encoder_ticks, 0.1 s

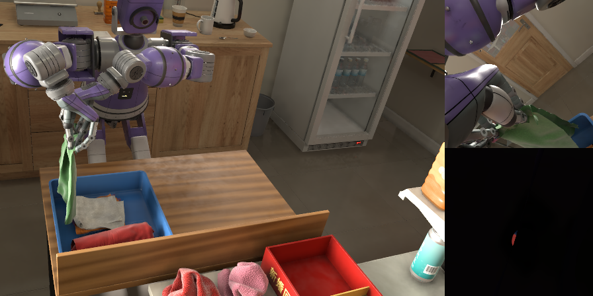R joints 136 38 -74 53 105 -98 -74, 623 -266 281, 22 -20 -95, 0 98 -20, 0, tips 15 36 126, 22 51 126, 4 51 127, -13 47 121. L joints 137 -4 -85 64 109 -47 -27, 538 -263 280, 24 -25 -94, 1 97 -26, 0, tips 13 -36 125, 20 -49 125, 4 -50 126, -12 -47 122. Torso joints 339. Base. Camera 1634 -404 927, -75 41 -52, 39 91 16
3593,2486,1208,2648,3247,936,1201,0,15,36,126,22,51,126,4,51,127,-13,47,121,3610,2002,1083,2772,3293,1513,1746,0,13,-36,125,20,-49,125,4,-50,126,-12,-47,122,339,0,0,2048

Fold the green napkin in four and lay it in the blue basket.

3593,2485,1208,2648,3247,936,1201,0,17,58,118,20,42,122,5,44,123,-13,47,122,3610,2003,1083,2772,3293,1513,1746,0,17,-55,119,20,-38,121,4,-45,123,-12,-47,122,339,0,0,2048
